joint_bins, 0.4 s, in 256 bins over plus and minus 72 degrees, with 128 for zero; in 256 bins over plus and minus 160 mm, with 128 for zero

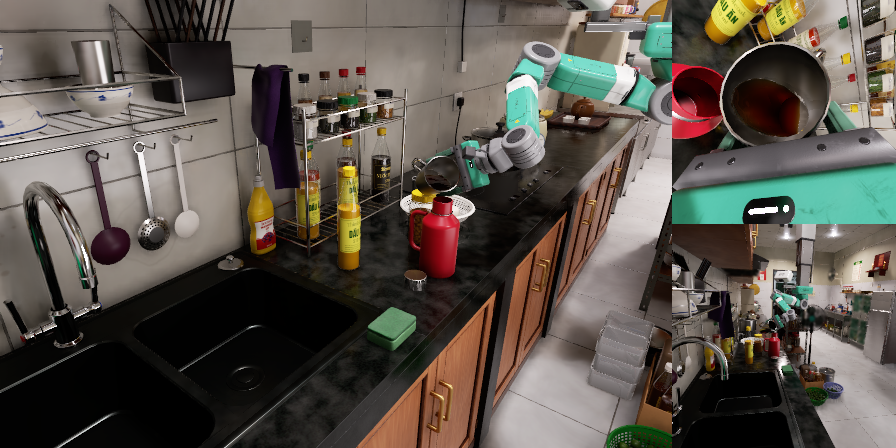R joints -12 106 -116 97 47 -92 -135, 496 397 1061, 88 -10 -47, 43 -27 86, 82. Torso joints 160. Base. Camera 201 1498 1416, 43 -81 -40, -88 -47 -1

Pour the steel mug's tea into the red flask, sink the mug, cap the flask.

125 129 126 127 127 125 126 168 128 128 128 128
